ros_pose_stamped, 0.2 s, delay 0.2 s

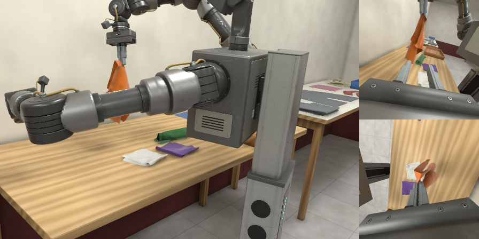R 526 -18 1180, -21 19 -96, 97 15 -19, 2. L 538 208 1049, -12 -99 -7, -99 12 0, 41. Base. Camera -280 1061 1346, 42 -86 -28, -89 -46 7
right_pose: {position: {x: 0.5261, y: -0.0183, z: 1.1795}, orientation: {x: -0.652, y: -0.744, z: -0.002, w: 0.144}}
right_gripper: {position: 0.0019}
left_pose: {position: {x: 0.5385, y: 0.2084, z: 1.0493}, orientation: {x: 0.486, y: -0.548, z: 0.452, w: 0.509}}
left_gripper: {position: 0.0414}
base: {forward: 0.0000, left: 0.0000, turn_left: 0.000}

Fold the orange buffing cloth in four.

right_pose: {position: {x: 0.5224, y: -0.0197, z: 1.1720}, orientation: {x: -0.572, y: -0.808, z: 0.007, w: 0.139}}
right_gripper: {position: 0.0000}
left_pose: {position: {x: 0.5363, y: 0.2072, z: 1.0546}, orientation: {x: 0.486, y: -0.548, z: 0.452, w: 0.509}}
